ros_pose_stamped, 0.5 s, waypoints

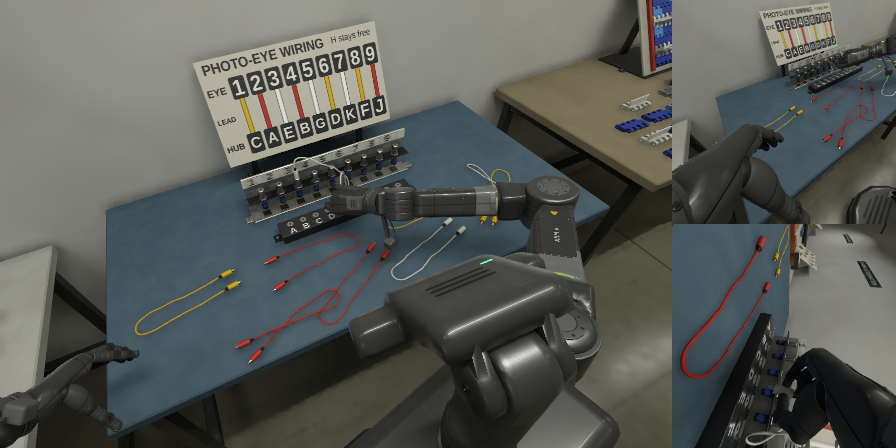R 617 -256 96, 77 -31 -56, 43 89 11, 1, tips 17 35 106, 19 56 108, 7 45 63, -10 42 56, -22 42 51. L 431 349 162, -21 -42 -88, -89 45 0, 96, tips 15 12 123, 21 -106 124, 4 -106 125, -13 -107 122, -28 -104 102. Base. Camera 27 141 785, 57 -36 -74, -59 -81 -6
right_pose: {position: {x: 0.6171, y: -0.2555, z: 0.0958}, orientation: {x: 0.222, y: 0.854, z: -0.059, w: 0.466}}
right_gripper: {position: 0.0010}
right_thumb: {thumb_x: 0.0173, thumb_y: 0.0345, thumb_z: 0.1062}
right_index: {index_x: 0.0186, index_y: 0.0564, index_z: 0.1075}
right_middle: {middle_x: 0.0066, middle_y: 0.0447, middle_z: 0.0628}
right_ring: {ring_x: -0.0104, ring_y: 0.0421, ring_z: 0.0559}
right_little: {little_x: -0.0218, little_y: 0.0416, little_z: 0.0509}
left_pose: {position: {x: 0.4306, y: 0.3487, z: 0.1623}, orientation: {x: 0.508, y: -0.826, z: 0.130, w: 0.207}}
left_gripper: {position: 0.0960}
left_thumb: {thumb_x: 0.0151, thumb_y: 0.0120, thumb_z: 0.1231}
left_index: {index_x: 0.0211, index_y: -0.1057, index_z: 0.1242}
left_middle: {middle_x: 0.0040, middle_y: -0.1062, middle_z: 0.1253}
left_ring: {ring_x: -0.0125, ring_y: -0.1069, ring_z: 0.1216}
left_little: {little_x: -0.0281, little_y: -0.1044, little_z: 0.1022}
base: {forward: 0.0000, left: 0.0000, turn_left: 0.000}

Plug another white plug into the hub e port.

right_pose: {position: {x: 0.6657, y: -0.2836, z: 0.0674}, orientation: {x: 0.174, y: 0.826, z: -0.081, w: 0.530}}
right_gripper: {position: 0.0000}
right_thumb: {thumb_x: 0.0203, thumb_y: 0.0540, thumb_z: 0.0940}
right_index: {index_x: 0.0224, index_y: 0.0383, index_z: 0.0950}
right_middle: {middle_x: 0.0066, middle_y: 0.0448, middle_z: 0.0628}
right_ring: {ring_x: -0.0101, ring_y: 0.0419, ring_z: 0.0564}
right_little: {little_x: -0.0212, little_y: 0.0411, little_z: 0.0512}
left_pose: {position: {x: 0.4314, y: 0.3487, z: 0.1619}, orientation: {x: 0.508, y: -0.826, z: 0.130, w: 0.207}}
